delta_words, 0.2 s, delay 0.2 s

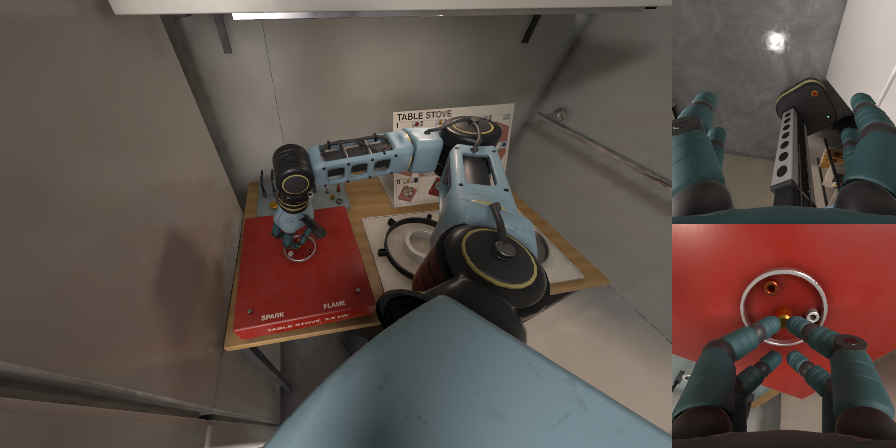R -104 443 362, -14 98 13, -67 0 -74, 4, tips 19 -11 131, 19 10 131, -19 10 131, -19 -10 131. L -376 263 -362, -1 100 -8, -28 7 96, 112, tips 19 66 131, 19 -66 131, -19 -66 131, -19 66 131. Base. Head -50 47. Camera 1396, 0 74 68, 100 0 0

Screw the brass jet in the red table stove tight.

R right 17 down 4 away 5 tipaway 1 cw 65 close 3t500502500i500500500r500500501 L right 0 B500500500
